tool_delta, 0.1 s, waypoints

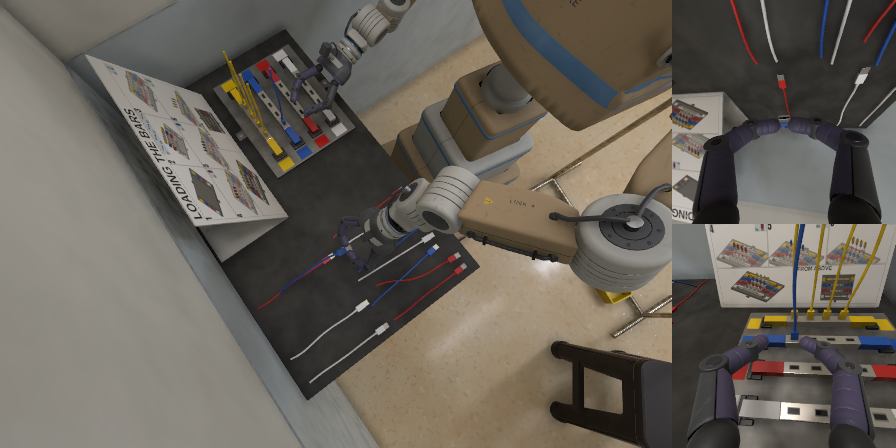R -81 778 499, -69 40 -60, -62 8 78, 36, tips 0 -26 146, 0 26 146. L 22 755 136, -51 84 -16, 46 11 -88, 8, tips 0 12 130, 0 -12 130. Base. Camera 860, 0 97 25, 100 0 0

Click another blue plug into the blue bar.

R513461480532503520500t500500500i500500500 L518468463533508510492t500492495i500513493 B500500499
